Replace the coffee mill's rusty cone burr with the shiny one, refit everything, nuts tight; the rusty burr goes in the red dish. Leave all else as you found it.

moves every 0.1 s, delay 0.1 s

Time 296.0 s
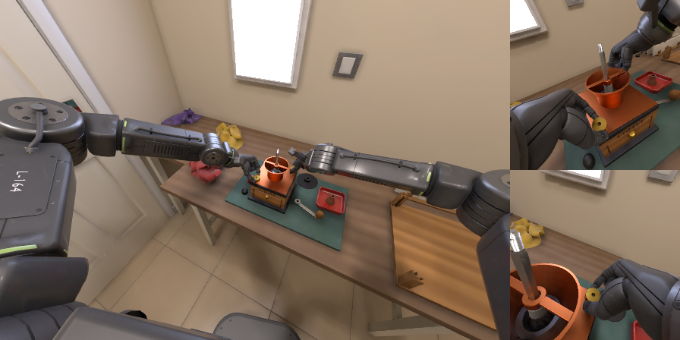C545 R536611365461590518542500591010t514523604i514554605m506538553r491536547l482535543e600556286 L501611353537590477449499414010t514477604i513445605m506463553r491464547l482465543e414539309

R500499498500500500500
Lt496486495
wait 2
R502498499500494500500t502510497i501488496 L500499498501494500500t496488496i502513496e499502500
R502498499499485500500t501504499i500495499 L499499496500486500500t499495499i501505499e495510499
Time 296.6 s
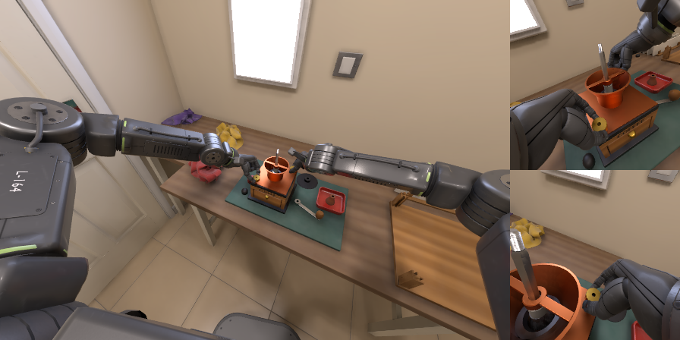C545 R536611365460590518540500592009t514524604i514554605m506538553r491536547l482535543e600556286 L501611353537590478450500413010t514477604i513445605m506463553r491464547l482465543e414539309

R502499499499471500500t500499500i500501500 L499499495500472500500t500501500i500499500e490523498
R502499500499460500500 L499499496500461500500i500499500
R502498502500455500500t499498500i501501500 L499498497501455499500t501503500i500500499
R501497504501455501500t499497500i501500500 L500498497502454499500t500503500i500500499
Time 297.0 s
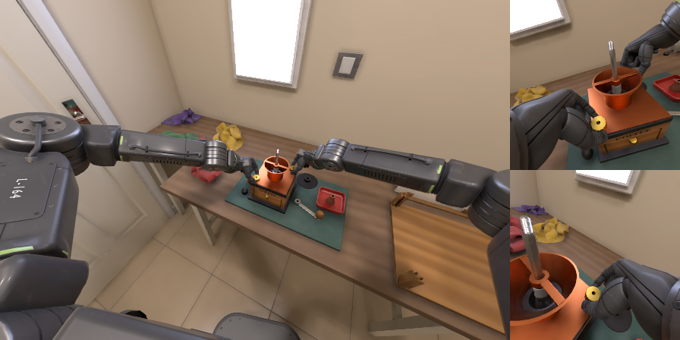C545 R537612365458591498501502600013t514522604i514558606m506538553r491536547l482535543e602554285 L501611353542590493487499401013t514478604i513442605m506463553r491464547l482465543e411547309

R500497504502455501500t499495500i500503499 L500498497502454499500t500505500i500497500
R499498503501453501500t499495500i499505499m500499504r500498502l500498502 L501499496501453500500t500505500i500495500m500501504r500500503l500501501e537504518
R498498501501452502500t499503501i499496500m500499510r500498509l500498507 L502500495500453500500t499497500i500502500m500501509r501502508l501502507e549488520
R497498500501457502500t499505500i499497500 L502500495500459500500l501502507e552473517
